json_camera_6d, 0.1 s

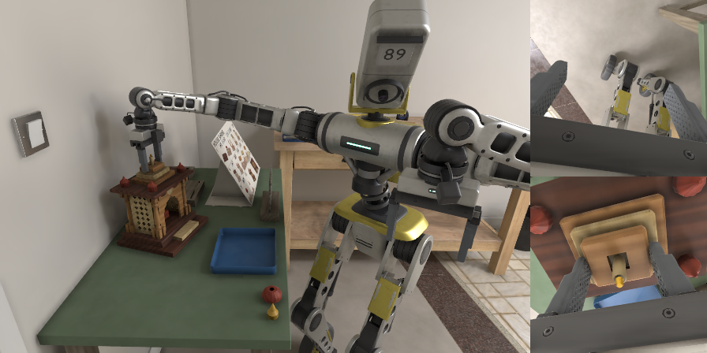R -363 -41 1070, 0 92 40, 32 -38 87, 61. L 273 113 571, 0 92 39, -84 -21 50, 102. Base. Camera 633, 0 -92 -39
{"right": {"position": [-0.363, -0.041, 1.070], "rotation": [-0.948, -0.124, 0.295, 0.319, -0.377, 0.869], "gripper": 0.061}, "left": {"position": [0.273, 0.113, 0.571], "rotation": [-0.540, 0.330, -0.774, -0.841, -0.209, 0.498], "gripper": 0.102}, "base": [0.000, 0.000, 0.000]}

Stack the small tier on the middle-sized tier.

{"right": {"position": [-0.362, -0.039, 1.071], "rotation": [-0.948, -0.124, 0.295, 0.320, -0.375, 0.870], "gripper": 0.051}, "left": {"position": [0.273, 0.113, 0.570], "rotation": [-0.540, 0.330, -0.774, -0.842, -0.209, 0.498], "gripper": 0.102}, "base": [0.000, 0.000, 0.000]}
